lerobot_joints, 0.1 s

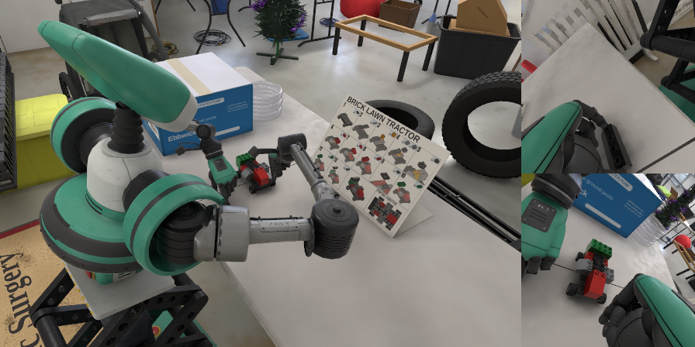R joints 96 37 -88 102 81 -52 4, 536 8 841, 0 -1 -100, 47 88 -1, 0, tips 21 44 80, 18 48 125, 7 44 74, -10 40 66, -22 39 60. L joints 79 65 -86 120 102 -54 -54, 400 119 759, 0 -1 -100, 13 99 -1, 38, tips 15 -11 124, 15 -84 125, 6 -44 70, -10 -40 62, -21 -40 56. Torso joints 172. Base. Camera -144 -707 1629, 52 60 -62, 76 -65 1
{"right_j1.pos": 95.5, "right_j2.pos": 37.3, "right_j3.pos": -88.1, "right_j4.pos": 102.3, "right_j5.pos": 80.8, "right_j6.pos": -52.0, "right_j7.pos": 3.9, "right_grip.pos": 0, "right_thumb_x.pos": 20.7, "right_thumb_y.pos": 44.1, "right_thumb_z.pos": 80.2, "right_index_x.pos": 17.6, "right_index_y.pos": 47.8, "right_index_z.pos": 124.6, "right_middle_x.pos": 6.6, "right_middle_y.pos": 44.0, "right_middle_z.pos": 74.4, "right_ring_x.pos": -10.3, "right_ring_y.pos": 39.9, "right_ring_z.pos": 66.3, "right_little_x.pos": -22.2, "right_little_y.pos": 38.9, "right_little_z.pos": 60.0, "left_j1.pos": 78.7, "left_j2.pos": 64.8, "left_j3.pos": -85.6, "left_j4.pos": 119.6, "left_j5.pos": 101.7, "left_j6.pos": -53.8, "left_j7.pos": -54.0, "left_grip.pos": 39, "left_thumb_x.pos": 15.3, "left_thumb_y.pos": -10.9, "left_thumb_z.pos": 124.3, "left_index_x.pos": 15.3, "left_index_y.pos": -83.6, "left_index_z.pos": 125.3, "left_middle_x.pos": 6.3, "left_middle_y.pos": -43.6, "left_middle_z.pos": 69.8, "left_ring_x.pos": -10.0, "left_ring_y.pos": -40.3, "left_ring_z.pos": 61.6, "left_little_x.pos": -20.9, "left_little_y.pos": -40.1, "left_little_z.pos": 55.5, "t1.pos": 171.7, "forward.pos": 0.0, "left.pos": 0.0, "turn_left.pos": 0.0}

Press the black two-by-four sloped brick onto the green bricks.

{"right_j1.pos": 95.5, "right_j2.pos": 37.3, "right_j3.pos": -88.1, "right_j4.pos": 102.3, "right_j5.pos": 80.8, "right_j6.pos": -52.0, "right_j7.pos": 3.9, "right_grip.pos": 0, "right_thumb_x.pos": 20.7, "right_thumb_y.pos": 44.3, "right_thumb_z.pos": 79.9, "right_index_x.pos": 17.3, "right_index_y.pos": 48.4, "right_index_z.pos": 124.4, "right_middle_x.pos": 6.6, "right_middle_y.pos": 44.0, "right_middle_z.pos": 74.3, "right_ring_x.pos": -10.4, "right_ring_y.pos": 39.9, "right_ring_z.pos": 66.2, "right_little_x.pos": -22.0, "right_little_y.pos": 38.5, "right_little_z.pos": 60.2, "left_j1.pos": 78.6, "left_j2.pos": 64.8, "left_j3.pos": -85.6, "left_j4.pos": 119.5, "left_j5.pos": 101.7, "left_j6.pos": -53.8, "left_j7.pos": -54.0, "left_grip.pos": 24, "left_thumb_x.pos": 16.9, "left_thumb_y.pos": -31.4, "left_thumb_z.pos": 121.3, "left_index_x.pos": 17.1, "left_index_y.pos": -63.1, "left_index_z.pos": 122.4, "left_middle_x.pos": 6.3, "left_middle_y.pos": -43.6, "left_middle_z.pos": 66.8, "left_ring_x.pos": -10.0, "left_ring_y.pos": -40.3, "left_ring_z.pos": 58.6, "left_little_x.pos": -20.9, "left_little_y.pos": -40.1, "left_little_z.pos": 53.5, "t1.pos": 171.7, "forward.pos": 0.0, "left.pos": 0.0, "turn_left.pos": 0.0}
